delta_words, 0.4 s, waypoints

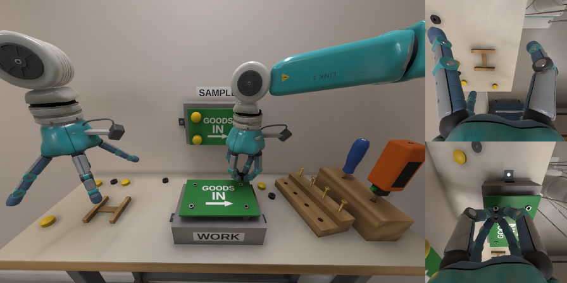R 73 226 290, 0 100 -1, -72 0 -70, 15, tips 0 -14 123, 14 0 123, 0 14 123, -14 0 122. L -257 198 237, 0 100 0, 70 0 -71, 124, tips 0 69 123, 92 0 112, 0 -68 123, -96 0 109. Base. Head 0 25. Camera 347, 0 42 91, 100 0 0

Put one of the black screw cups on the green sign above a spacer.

R right 1 down 12 away 1 close 14t500508496i488500494m500488494r511500494 L right 0 close 1t500500500i503500496m500500500r499500500 B500500501 E500500
